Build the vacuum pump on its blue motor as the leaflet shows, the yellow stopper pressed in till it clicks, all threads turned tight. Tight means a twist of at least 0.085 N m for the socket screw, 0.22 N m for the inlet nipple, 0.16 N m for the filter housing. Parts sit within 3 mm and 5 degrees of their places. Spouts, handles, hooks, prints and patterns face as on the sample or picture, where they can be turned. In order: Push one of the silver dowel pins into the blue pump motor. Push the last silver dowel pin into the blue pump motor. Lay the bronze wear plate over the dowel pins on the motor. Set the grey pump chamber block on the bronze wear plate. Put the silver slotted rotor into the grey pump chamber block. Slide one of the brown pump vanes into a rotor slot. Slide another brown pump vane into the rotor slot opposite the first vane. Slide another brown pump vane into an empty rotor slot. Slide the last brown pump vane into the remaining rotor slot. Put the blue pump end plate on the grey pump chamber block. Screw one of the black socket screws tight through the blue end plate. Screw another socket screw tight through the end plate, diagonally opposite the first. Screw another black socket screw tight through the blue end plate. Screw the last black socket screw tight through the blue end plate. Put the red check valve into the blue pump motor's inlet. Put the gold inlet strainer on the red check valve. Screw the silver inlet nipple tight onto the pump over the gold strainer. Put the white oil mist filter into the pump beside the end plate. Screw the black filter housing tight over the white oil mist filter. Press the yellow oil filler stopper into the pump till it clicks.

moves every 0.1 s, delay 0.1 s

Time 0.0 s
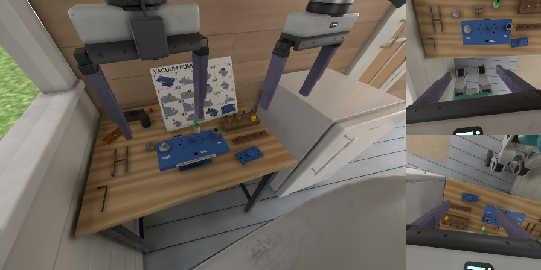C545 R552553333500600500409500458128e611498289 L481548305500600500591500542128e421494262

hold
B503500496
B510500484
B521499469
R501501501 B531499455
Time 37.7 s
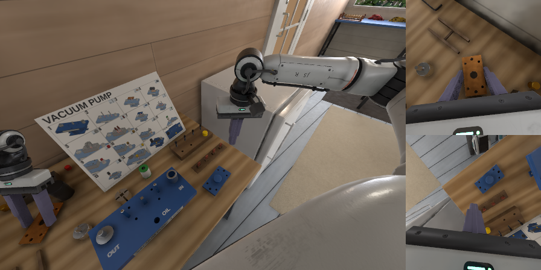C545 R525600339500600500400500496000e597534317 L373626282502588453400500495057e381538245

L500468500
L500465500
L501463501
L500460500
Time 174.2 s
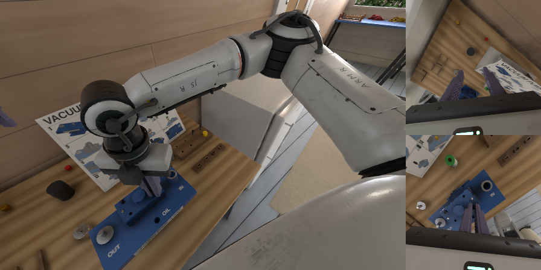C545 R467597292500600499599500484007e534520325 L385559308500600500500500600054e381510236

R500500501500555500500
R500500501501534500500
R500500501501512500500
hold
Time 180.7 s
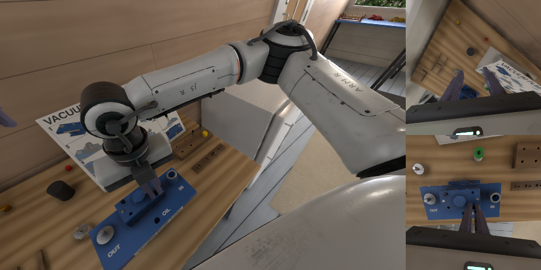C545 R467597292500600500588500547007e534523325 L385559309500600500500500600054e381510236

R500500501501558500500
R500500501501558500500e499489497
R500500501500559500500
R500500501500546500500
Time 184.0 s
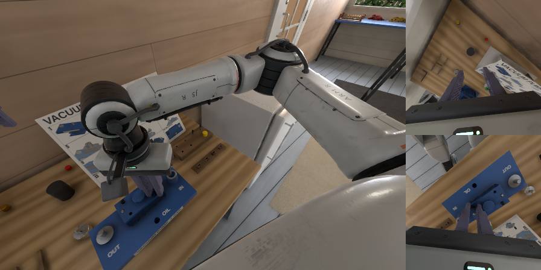C545 R466597292500600500403500477017e533530326 L385558308500600500500500600054e381510236

R500500500500442500500
R500500500500442500500
R500500500500446500500
R500500500500466500500
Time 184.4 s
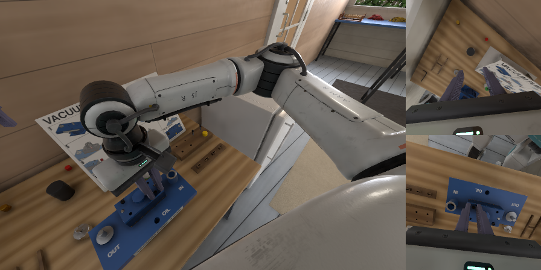C545 R466597292500600500445500416017e534532326 L385558308500600500500500600054e381510236

hold
R500500500500498500500
hold
hold
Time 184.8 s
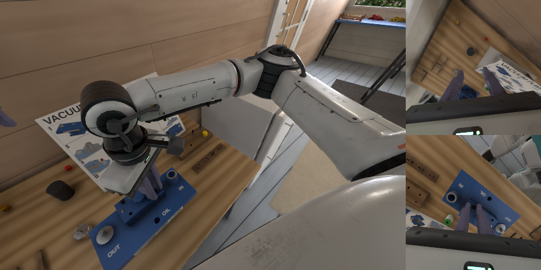C545 R467597292500600500473500404017e534532326 L385558308500600500500500600054e381510236

R500500500500501500483
hold
hold
hold
R500500501500503500500
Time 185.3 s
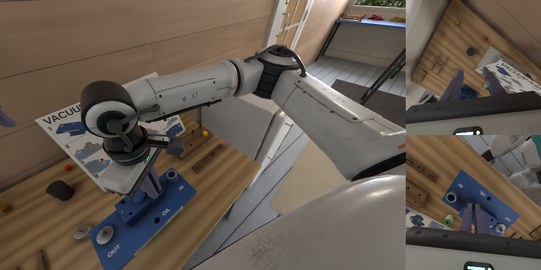C545 R466597292500600500472500404007e534532326 L385558308500600500500500600054e381510236

R500500501500522500500
R500500501500543500500e499493499
R500500501500553500500
R500500500500554500500
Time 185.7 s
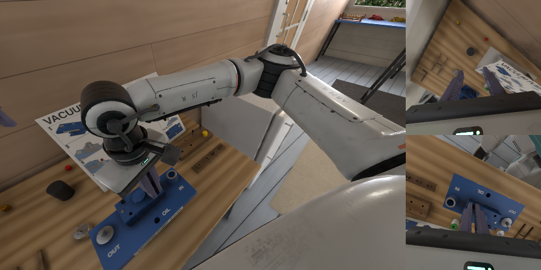C545 R466597292500600500435500424007e534530326 L385558308500600500500500600054e381510236

R500500500500554500500
R500500500500554500500
R500500500500554500500
R500500500500555500500
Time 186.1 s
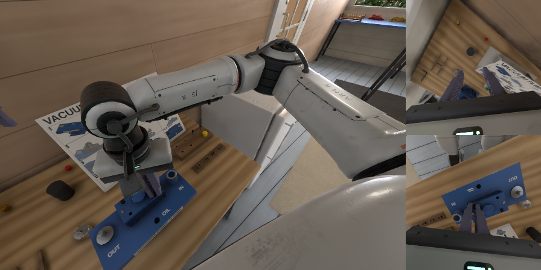C545 R467597292500600500401500484007e534530326 L385559308500600500500500600054e381510236

R500500500500555500500
R500500500500554500500
R500500500500554500500
R500500500500554500500e500493499
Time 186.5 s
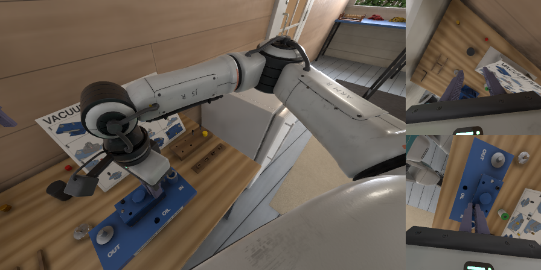C545 R467597292500600500428500569007e534528326 L385559308500600500500500600054e381510236

R500500500500554500500
R499500500500554500500
R499500501500555500500
R499500501500555500500
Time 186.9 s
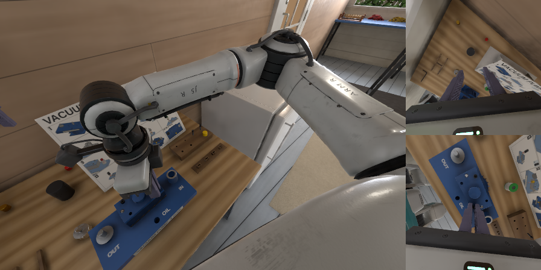C545 R467597292500600500490500599007e534526326 L385558308500600500500500600054e381510236

R499500501500554500500
R499500501501554500500
R499500501501554500500
R499500501501554501500e501491499
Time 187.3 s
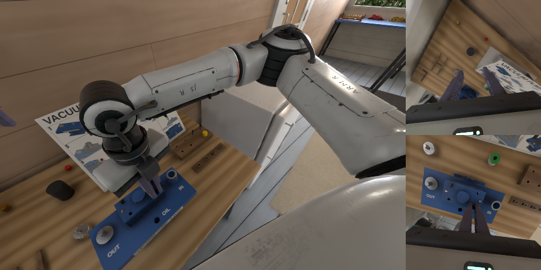C545 R467597292501600500573500569007e533524325 L385558308500600500500500600054e381509236

R500500501501555501500
R500500501500554500500
R500500501500545500500
R500500501500535500500
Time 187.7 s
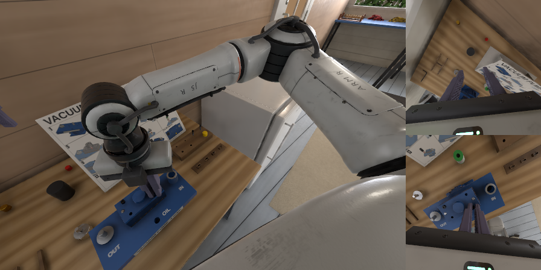C545 R467598292500600500600500497008e534521325 L385559308500600500500500600054e381510236

R500500500500525500500
R500500500500517500500
R500500500500509500500
hold
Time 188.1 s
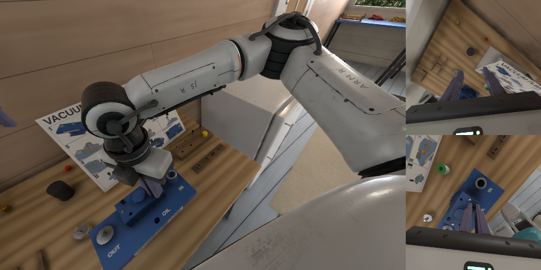C545 R467598292500600500594500465008e534520325 L385559308500600500500500600054e381510236

hold
R500500500500500500510
R500500500500500500509
hold
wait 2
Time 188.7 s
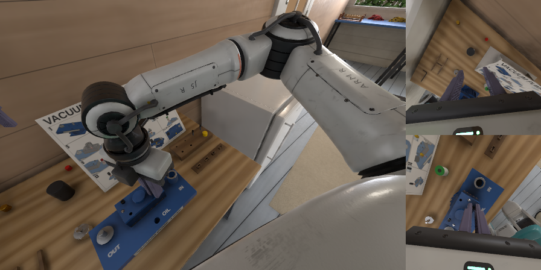C545 R467598292500600500593500464018e534520325 L385559308500600500500500600054e381510236

hold
R500498500
R500490503500497500500
R502482508500491500500
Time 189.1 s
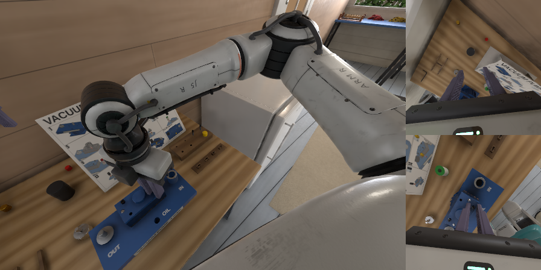C545 R467596293500600500594500466017e534519325 L385559308500600500500500600054e381510236

R505480520500478500500
R507483531500466500500
R509490538500458500500
R510496541500454500500
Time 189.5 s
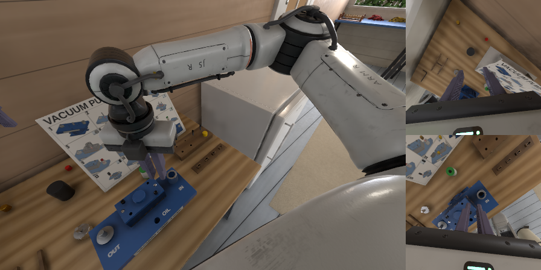C545 R470589305500600500599500510017e542519326 L385559308500600500500500600054e381510236

R511501542501453500500
R511504542501453500500
R510506542501453500500
R510507542500453500500
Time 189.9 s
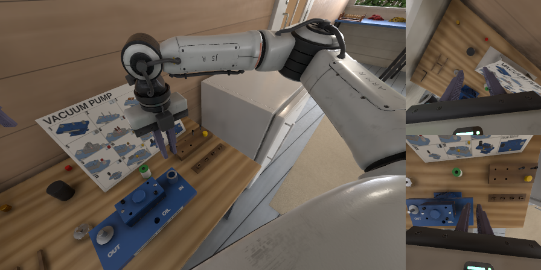C545 R474590323500600500569500572017e549524328 L385559308500600500500500600054e381510236

R510509541500452500500e511506501
R510511542501452500500
R510511542501453500500
R510512542501453500500
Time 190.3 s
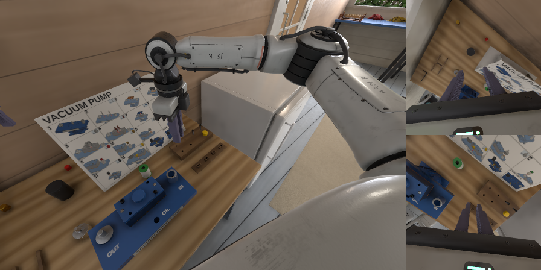C545 R479594341500600500506500600017e553527329 L385558308500600500500500600054e381509236

R510514541501453500500
R510516542501453500500
R510518541500452500500
R509520541500453500500
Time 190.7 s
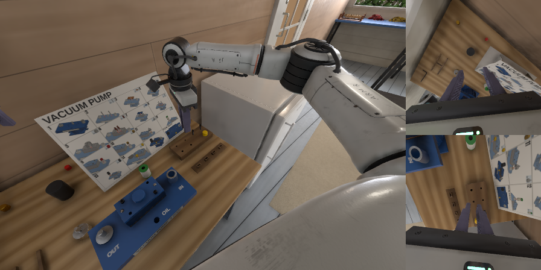C545 R483599357500600500448500585017e553531329 L385558308500600500500500600054e381509236

R508522536501458500500
R507522531501465500500
R505519520501476500500
R503515511501487500500
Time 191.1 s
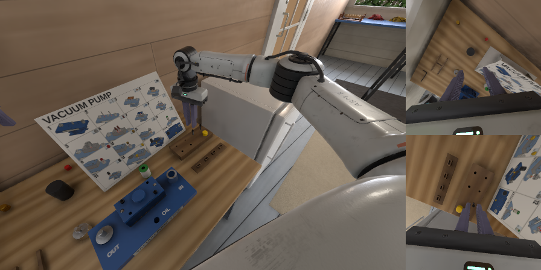C545 R487610372500600499409501541017e548538329 L385558308500600500500500600054e381509236

R501508505
R500503501
hold
R500500500500500500500
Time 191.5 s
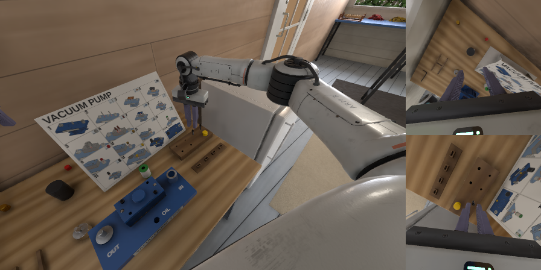C545 R487612373500600500407500537017e547539329 L385558308500600500500500600054e381509236

hold
hold
R500508499500500500505
R501515499
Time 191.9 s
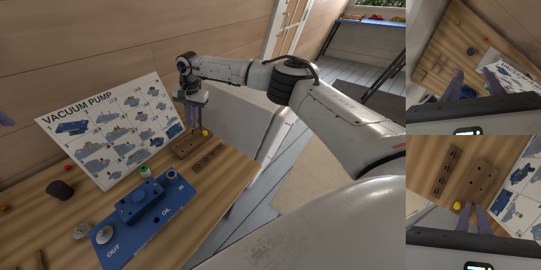C545 R487613373500600500407500536017e547539329 L385558308500600500500500600054e381509236

R501517499
R501512500
R500507500
hold
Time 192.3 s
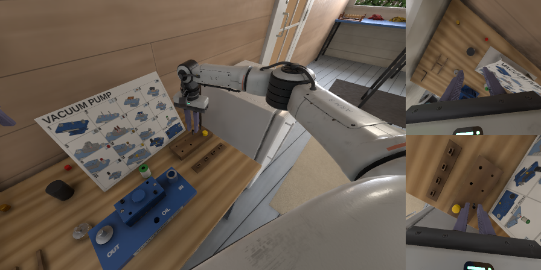C545 R487618373500600500407500536022e547542329 L385558308500600500500500600054e381509236

hold
hold
hold
R500500500
hold
hold
R500500500500500500478
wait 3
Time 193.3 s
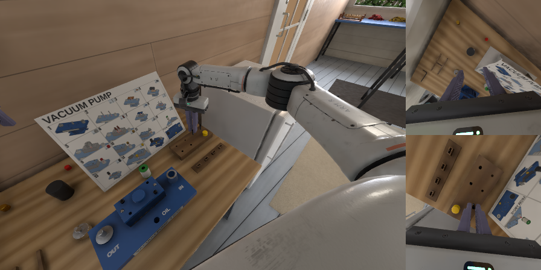C545 R487619373500600500407500536008e547542329 L385558308500600500500500600054e381509236

hold
hold
R500496500
R500487500
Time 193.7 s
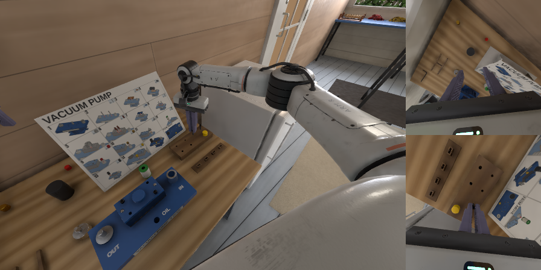C545 R487618373500600500407500536007e547542329 L385558308500600500500500600054e381509236

R500479499500499500500
R499476498
R495473494500495500500
R490469487500489500500
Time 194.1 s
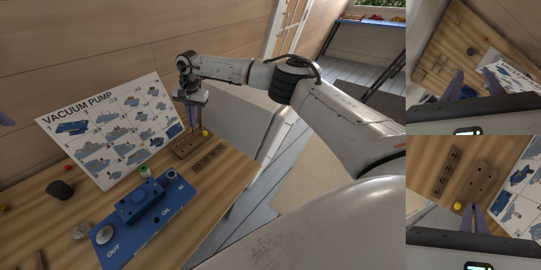C545 R486608372500600500406500533007e548537329 L385558308500600500500500600054e381509236

R484467478500483500500
R479469470499477500500
R477473464499473500500
R477477461500470500500e493484498
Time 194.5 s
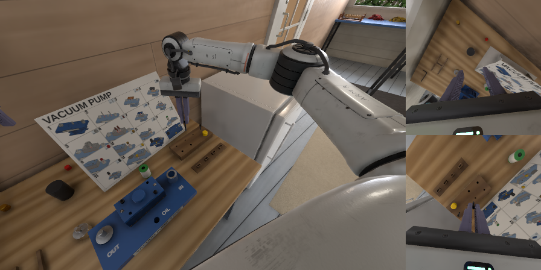C545 R478594360500600500400500501007e546530329 L385558308500600500500500600054e381509236

R478480459500469500500e492486498
R479482457499468500500
R480485455499468500500
R482487454500468499500
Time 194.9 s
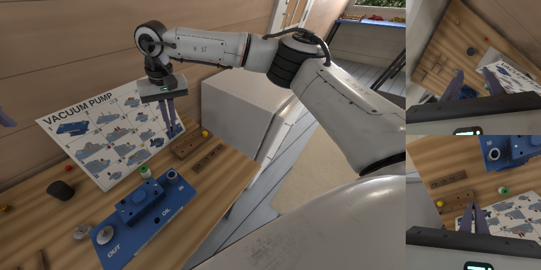C545 R469587341500600500411500455007e543526328 L385559308500600500500500600054e381510236

R484488453500467500500
R486490452499466500500
R488492451499467500500
R489494450499467500500
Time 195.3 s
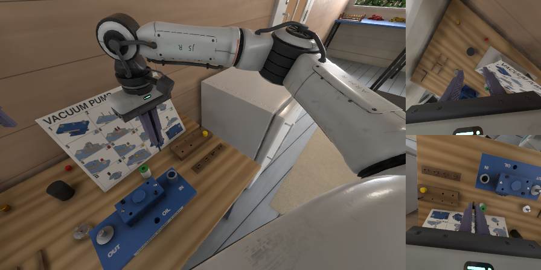C545 R462583320500600500444500417007e537524326 L385559308500600500500500600054e381510236

R492497453499469500500
R495500458500472500500
R497503467500478500500
R498506477499486500500
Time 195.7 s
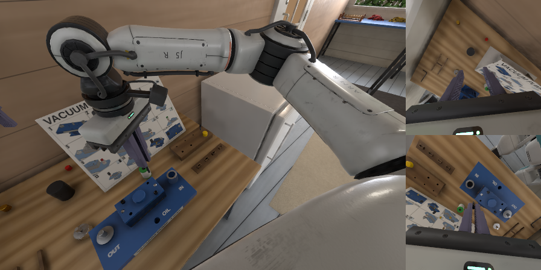C545 R460582303500600501483501401007e531524325 L385559308500600500500500600054e381510236

R499506487499493500500
hold
hold
R500500500
hold
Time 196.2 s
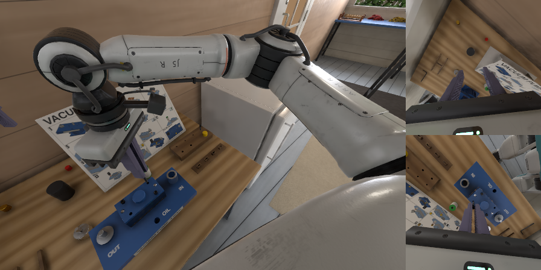C545 R459584299500600500489500401007e530525324 L385559308500600500500500600054e381510236

R500501500
R500503500
R501505500
R501506501
R500506501
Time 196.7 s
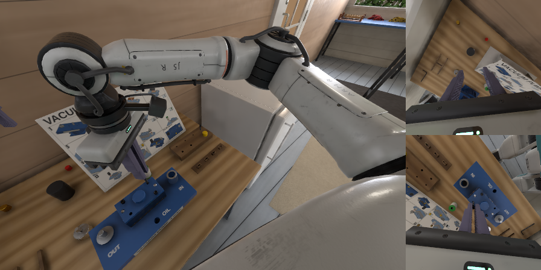C545 R460586299500600500489500401007e530526324 L385559308500600500500500600054e381510236

R500505500
R500505500
R500505500
R500505500
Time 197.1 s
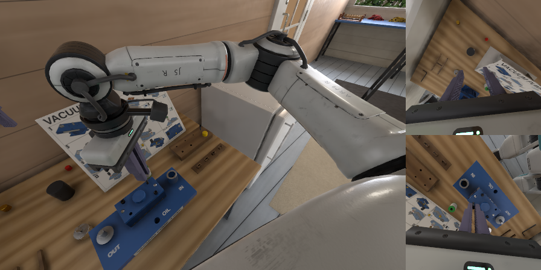C545 R459588299500600500489500401007e530527325 L385559308500600500500500600054e381510236

R500505500
R500505500
R500505500
R500505500
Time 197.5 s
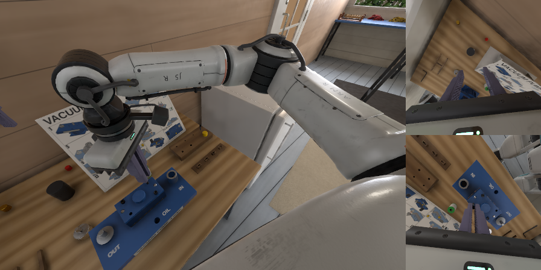C545 R460590299500600500489500401007e530528325 L385559308500600500500500600054e381510236

R500505500
R500505500
R500506500
R500506500
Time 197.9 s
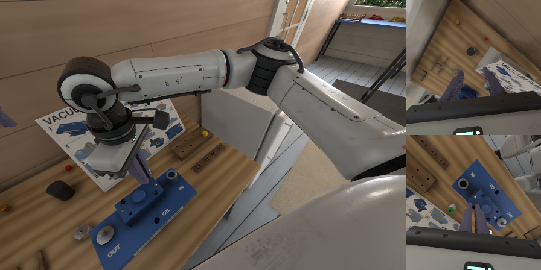C545 R459593299500600500489500401007e530530325 L385559308500600500500500600054e381510236

R500505500
R500504500
R500505500
R500505500
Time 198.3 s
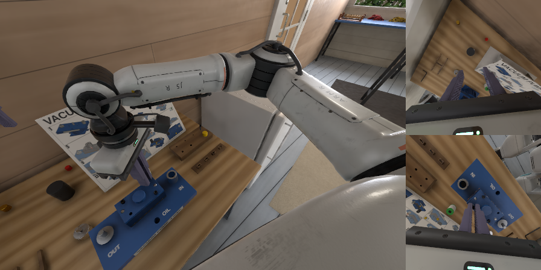C545 R459595299500600500489500401007e530530325 L385559308500600500500500600054e381510236

R500505500
R500505500
R500505500
R500504500
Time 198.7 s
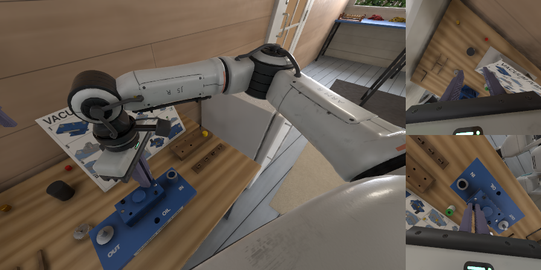C545 R459597299500600500489500401007e530532325 L385559308500600500500500600054e381510236

R500500500
hold
hold
hold
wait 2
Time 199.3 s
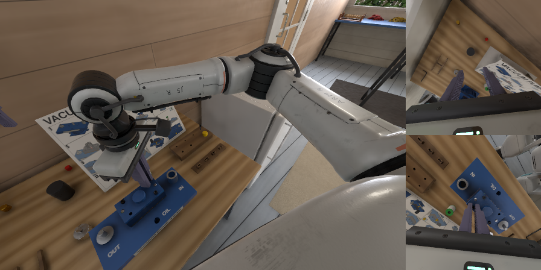C545 R459597299500600500489500401007e530532325 L385559308500600500500500600054e381510236

R500500500500523500500
R500500500500547500500
R500500500500555500500
R500500500500556500500
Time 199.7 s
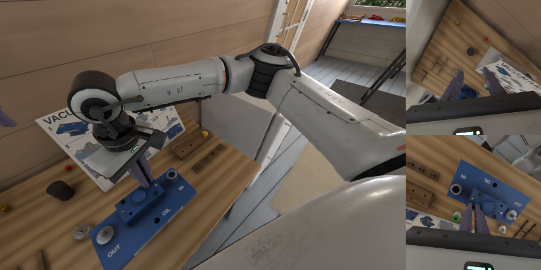C545 R459597299500600500439500421007e530531325 L385559308500600500500500600054e381510236

R500500500500556500500
R500500500500556500500
R500500500500557500500
R500500500500557500500
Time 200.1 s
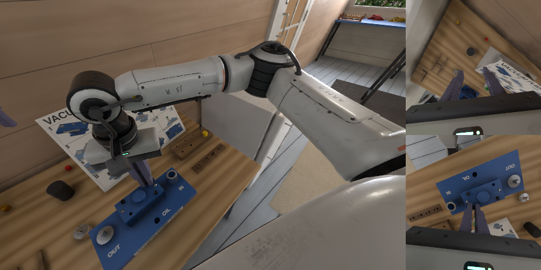C545 R459597299500600500400500493007e530530325 L385559308500600500500500600054e381510236

R500500500500556500500
R500500500500556500500e502493500
R500500500500557500500
R500500500500557500500
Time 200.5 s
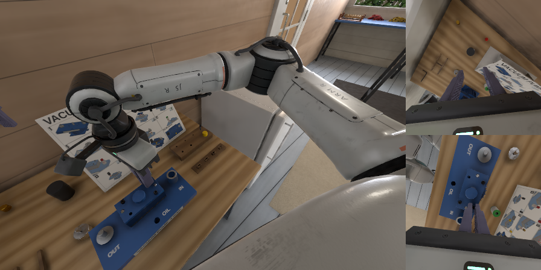C545 R459597299500600500429500570007e530528325 L385559308500600500500500600054e381510236

R500500500500556501500
R500500500500556501500
R500500500500557500500
R500500500500557500500
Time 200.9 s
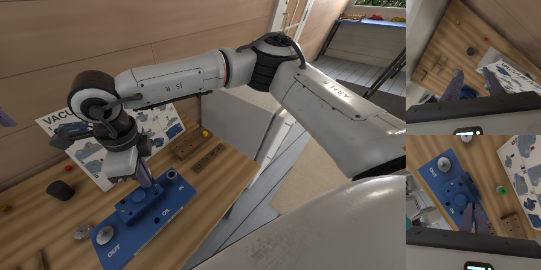C545 R459597299500600500506500600007e530527325 L385559308500600500500500600054e381510236

R500500500500556500500
R500500500500556500500
R500500500500557500500
R500500500500557500500
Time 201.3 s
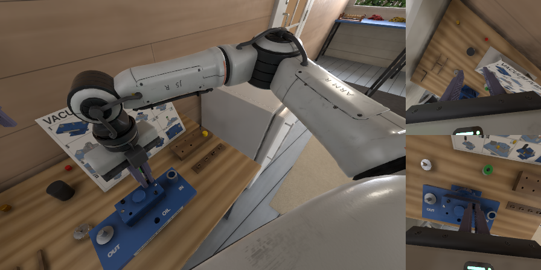C545 R459597299500600500578500562007e530525324 L385559308500600500500500600054e381510236

R500500500500556500500
R500500500500556500500e499491498
R500500500500557500500
R500500500500557500500
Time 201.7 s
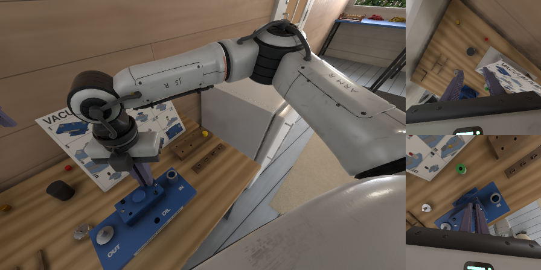C545 R459597299500600500598500482007e530522324 L385559308500600500500500600054e381510236

R500500500500556500500
R500500500500553500500
R500500500500533500500
R500500500500512500500
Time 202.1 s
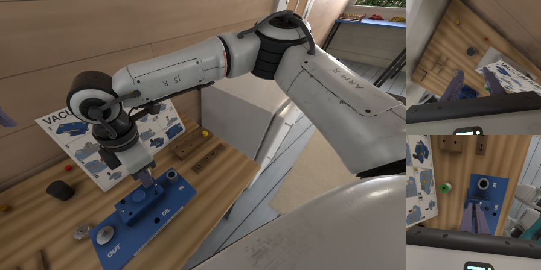C545 R459597299500600500564500423007e530519323 L385559308500600500500500600054e381510236

hold
hold
R500500500500500500510
hold
hold
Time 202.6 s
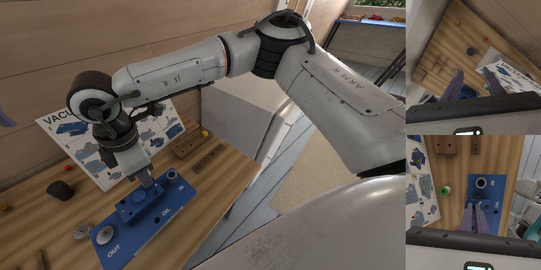C545 R459597299500600500562500422009e530519323 L385559308500600500500500600054e381510236

hold
R500500500500496500500
R500500500500476500500
R500500500500454500500
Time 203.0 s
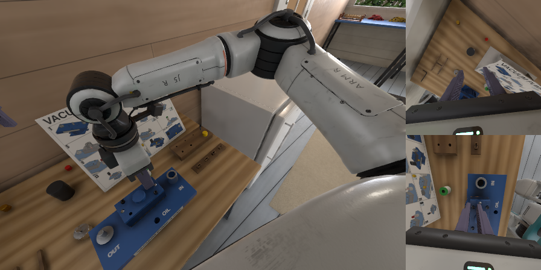C545 R459597299500600500564500423017e530519323 L385559308500600500500500600054e381510236

R500500501500444500500
R500500501500442500500
R500500500500442500500
R500500500500442500500
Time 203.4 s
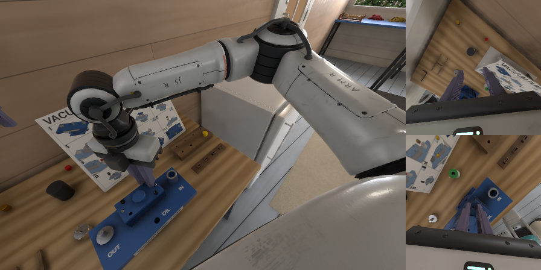C545 R459597299500600500599500488017e530522324 L385559308500600500500500600054e381510236

R500500500500442500500
R500500500500442500500
R500500500500441500500
R500500500500441500500
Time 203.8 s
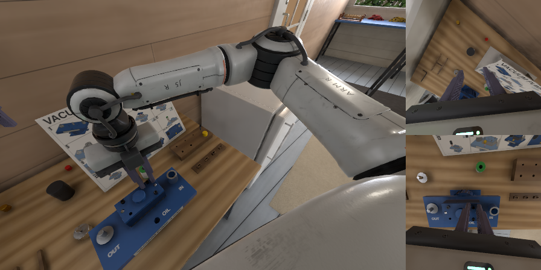C545 R459597299500600500573500568017e530525324 L385559308500600500500500600054e381510236

R500500500500442500500
R500500500500442500500e500500500
R500500500500442500500
R500500500500442500500
